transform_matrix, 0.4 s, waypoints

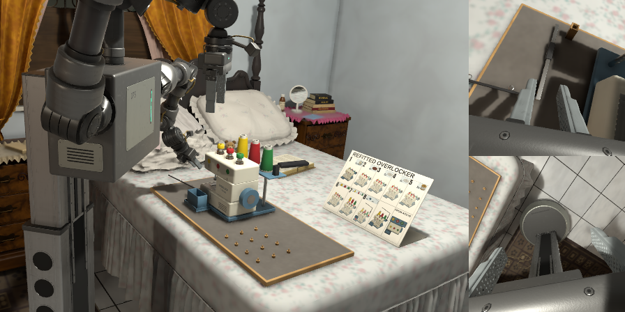R 373 -111 1314, 0 0 -100, 0 -100 0, 110. L 128 786 830, 42 52 -74, 80 -60 4, 28. Base. Camera 577 -1173 1529, -13 94 -30, 98 16 7
right matrix: 1.000 0.000 -0.001 0.373 0.000 -1.000 0.000 -0.111 -0.001 0.000 -1.000 1.314; gripper: 0.110
left matrix: 0.425 0.800 0.424 0.128 0.610 -0.599 0.518 0.786 0.668 0.038 -0.743 0.830; gripper: 0.028
base: 0.000 0.000 0.000

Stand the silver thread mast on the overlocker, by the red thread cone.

right matrix: 1.000 0.000 -0.002 0.373 0.000 -1.000 -0.001 -0.111 -0.002 0.001 -1.000 1.314
left matrix: 0.320 0.759 0.568 0.133 0.419 -0.651 0.633 0.793 0.850 0.035 -0.526 0.737
